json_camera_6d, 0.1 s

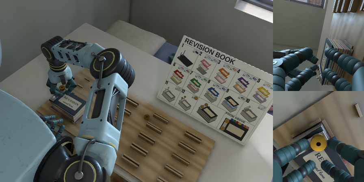R -294 -2 1019, -9 64 77, 89 -30 36, 27, tips 19 -21 131, 19 21 131, -19 11 128, -19 -13 128. L -285 114 905, 51 -56 65, 1 76 64, 17, tips 19 17 131, 19 -16 131, -19 -16 131, -19 16 131. Base. Camera 897, 9 -64 -77
{"right": {"position": [-0.294, -0.002, 1.019], "rotation": [-0.456, -0.709, 0.537, 0.885, -0.300, 0.356], "gripper": 0.027, "thumb": [0.019, -0.021, 0.131], "index": [0.019, 0.021, 0.131], "middle": [-0.019, 0.011, 0.128], "ring": [-0.019, -0.013, 0.128]}, "left": {"position": [-0.285, 0.114, 0.905], "rotation": [0.858, 0.325, -0.399, 0.010, 0.764, 0.645], "gripper": 0.017, "thumb": [0.019, 0.017, 0.131], "index": [0.019, -0.016, 0.131], "middle": [-0.019, -0.016, 0.131], "ring": [-0.019, 0.016, 0.131]}, "base": [0.000, 0.000, 0.000]}

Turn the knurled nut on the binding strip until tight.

{"right": {"position": [-0.294, -0.002, 1.019], "rotation": [-0.456, -0.710, 0.537, 0.885, -0.300, 0.356], "gripper": 0.029, "thumb": [0.018, -0.023, 0.131], "index": [0.019, 0.022, 0.131], "middle": [-0.019, 0.021, 0.131], "ring": [-0.019, -0.021, 0.131]}, "left": {"position": [-0.285, 0.114, 0.905], "rotation": [0.858, 0.326, -0.398, 0.009, 0.764, 0.645], "gripper": 0.017, "thumb": [0.019, 0.017, 0.131], "index": [0.019, -0.016, 0.131], "middle": [-0.019, -0.016, 0.131], "ring": [-0.019, 0.016, 0.131]}, "base": [0.000, 0.000, 0.000]}
